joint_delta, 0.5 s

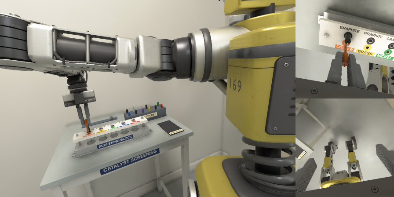R joints 136 33 -105 96 -51 98 -119, 384 -126 369, 0 0 -100, 0 -100 0, 110. L joints 70 127 -83 110 -79 89 14, 123 553 138, -18 -11 -98, 53 -85 0, 11. Torso joints 438. Base. Camera -318 195 346, 94 19 -27, 17 -98 -11

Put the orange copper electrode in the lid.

R499501499503499497501500 L516478417494467435504497 T502 B500500500
